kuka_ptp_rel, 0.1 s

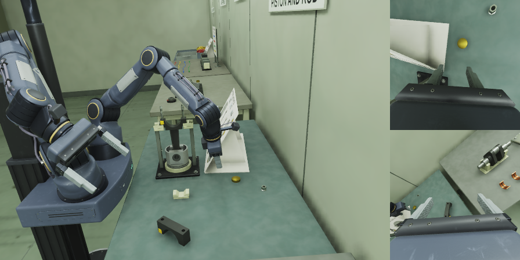R joints 57 -42 -5 136 38 42 126, 254 -398 324, 73 -18 -66, -46 -84 -29, 110. L joints -28 60 5 76 -46 66 54, 534 8 109, 15 31 -94, -3 -95 -32, 56. Torso joints 493. Base. Camera 472 -968 631, -2 93 -37, 100 -1 -8

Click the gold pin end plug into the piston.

L: PTP_REL {A1 0.68, A2 0.18, A3 -0.33, A4 -1.02, A5 0.88, A6 -1.18, A7 2.23}
